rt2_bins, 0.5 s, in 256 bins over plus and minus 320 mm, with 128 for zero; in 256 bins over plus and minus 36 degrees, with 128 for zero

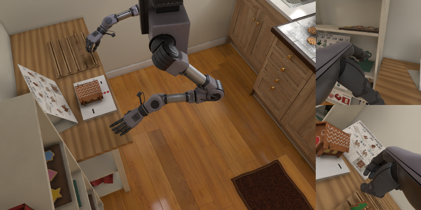R 446 -355 171, 42 21 -88, 61 65 45, 18, tips 15 30 124, 22 63 126, 5 63 125, -11 40 65, -27 38 59. L 297 300 244, 63 -29 -72, -63 -73 -25, 96, tips 15 12 123, 26 -105 124, 5 -106 125, -16 -106 122, -40 -102 103. Base. Camera 210 1070 1425, -9 -58 -81, -99 16 -1

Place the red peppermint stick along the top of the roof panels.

0 138 88 133 110 176 77 207 128 128 128 128 128 128 128 128 128 128 128 128 128 128 128 128 128 128 128 128 128 0 128 128 128 128 128 128 128 128 128 128 128 128 128 128 128 128 128 128
